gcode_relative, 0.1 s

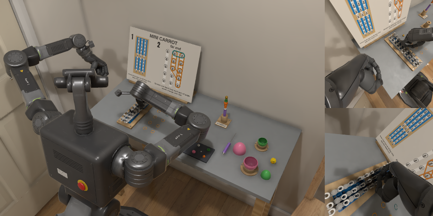R 490 93 36, 1 1 -100, 85 53 1, 0, tips 16 40 104, 21 50 105, 7 44 65, -10 41 58, -21 41 52. L 466 324 133, -51 -35 -79, -86 30 42, 0, tips 17 -40 106, 20 -51 107, 6 -44 68, -10 -42 60, -22 -40 55. Base. Camera -419 -680 1132, 59 42 -69, 54 -84 -5

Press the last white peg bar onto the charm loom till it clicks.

T1 M100 (middle) 0.0 0.0 -0.9
